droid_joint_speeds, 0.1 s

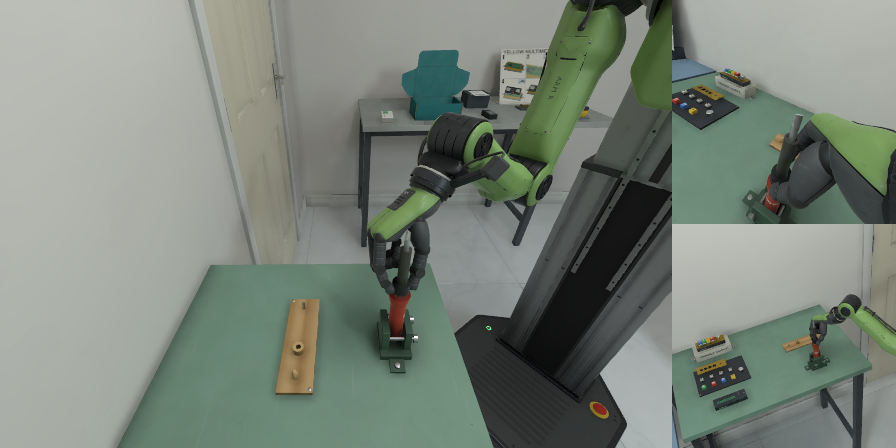R joints 14 -2 112 -83 31, 557 -126 142, 15 34 -93, 91 -41 0, 9, tips 16 29 124, 16 63 125, 6 43 72, -10 40 64. Torso joints 757. Base. Camera 813 81 473, -47 -67 -57, -81 59 -2

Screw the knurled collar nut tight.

[-0.21, 0.00, 0.10, 0.36, 0.62, 1.00, 0.000, 0.000, 0.000, 0.000, 0.000, 0.000, 0.000, 0.002, -0.017, 0.000, 0.001, -0.017, 0.000, 0.000, 0.000, 0.00]
